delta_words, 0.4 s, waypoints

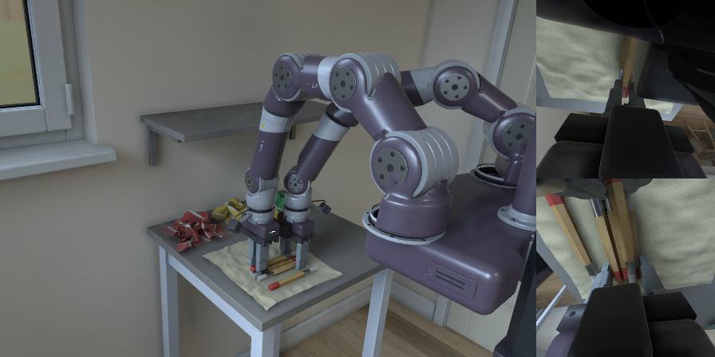R 94 612 1037, 0 100 0, -62 0 78, 50. L 3 591 976, 0 100 -1, 62 -1 -78, 16. Base. Camera 1407, 2 35 94, 100 -5 0

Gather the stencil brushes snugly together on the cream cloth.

R right 0 close 3 L down 1 tipaway 0 open 15 B500500500
